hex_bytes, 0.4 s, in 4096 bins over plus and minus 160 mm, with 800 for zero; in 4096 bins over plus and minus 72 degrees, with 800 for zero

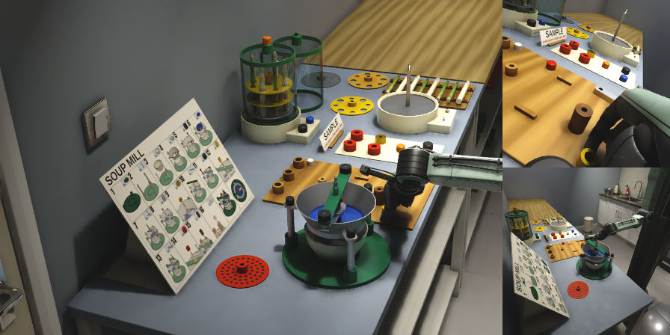R 268 1046 1595, -23 96 12, 34 -4 94, 7, tips 23 37 128, 24 72 131, 8 53 77, -13 50 68. Base. Camera 1059, -3 49 87, 100 6 0

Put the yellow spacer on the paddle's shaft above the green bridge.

8C07D85A983B808721FFF800800800800800800800800800800800800800800800
